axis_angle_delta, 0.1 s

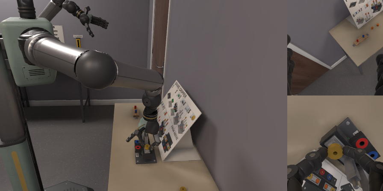R 428 -439 106, -1 4 -100, -51 86 4, 20, tips 0 -20 144, 23 90 139, 0 18 146, -23 91 139. L 449 307 528, 61 -55 -57, -79 -48 -38, 126, tips 0 76 145, 23 -74 147, 0 -74 147, -23 -74 147. Camera 77 -1025 657, 44 80 -41, 88 -47 3

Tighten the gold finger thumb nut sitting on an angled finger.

right position: 0.1 0.0 0.0; rotation: 0.01 -0.01 -1.00 13.6; gripper: 2.1; thumb: 0.0 -0.1 0.0; index: 0.0 0.0 0.0; middle: 0.0 -0.1 -0.1; ring: 0.0 0.1 0.0
left position: 0.0 0.0 0.0; rotation: -0.99 -0.13 0.05 0.1
